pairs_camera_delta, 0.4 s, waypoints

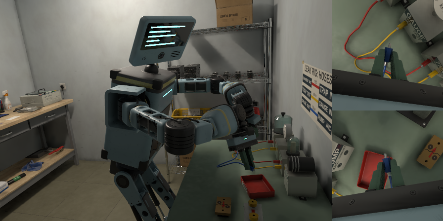R 324 216 978, 26 96 -12, -88 18 -43, 14. L 457 121 1296, 42 81 41, 45 20 -87, 14. Base. Camera 1473, -9 -96 -26

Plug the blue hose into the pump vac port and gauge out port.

R: position x=-2 y=-1 z=+1 rotation rx=-0.1 ry=+0.0 rz=-0.1 grip=-14 | L: position x=-2 y=-1 z=+1 rotation rx=-0.1 ry=+0.1 rz=-0.1 grip=-14 | base forward=+18 left=-2 turn_left=-0.8
